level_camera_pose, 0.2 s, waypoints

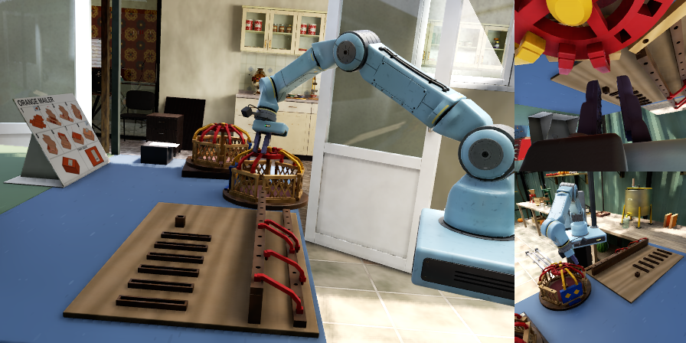R 17 223 1356, -17 92 -35, 90 0 -44, 17. Base. Camera 393, 2 21 98, 100 -7 0
R504556589483592465590500456017 B500500500

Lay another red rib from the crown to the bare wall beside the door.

R505553581487592464594500467017
